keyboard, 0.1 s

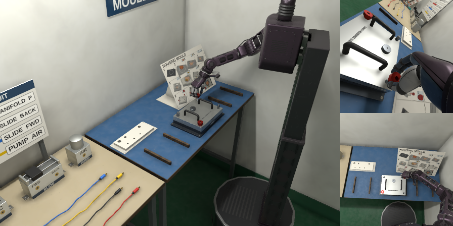R 168 974 1599, -1 100 0, -78 -1 -62, 20, tips 13 22 104, 20 53 104, 5 57 106, -8 36 47, -18 35 42. Base. Camera 1070, 0 57 82, 100 0 0

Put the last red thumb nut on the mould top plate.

> x15
